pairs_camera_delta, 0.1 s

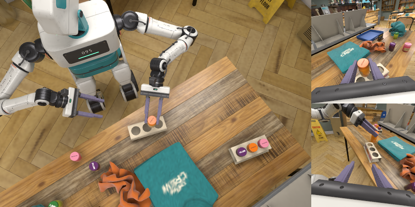R -267 24 1132, 81 20 55, -3 95 -31, 68. L -17 81 1086, -11 98 18, -99 -12 4, 43. Base. Camera 1220, 0 -31 -95

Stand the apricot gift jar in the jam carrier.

R: position x=-30 y=+42 z=-7 rotation rx=+0.0 ry=+1.9 rz=+5.7 | L: position x=-26 y=+12 z=+18 rotation rx=-0.5 ry=+1.1 rz=+3.3 grip=-10 | base forward=+0 left=+0 turn_left=+0.0
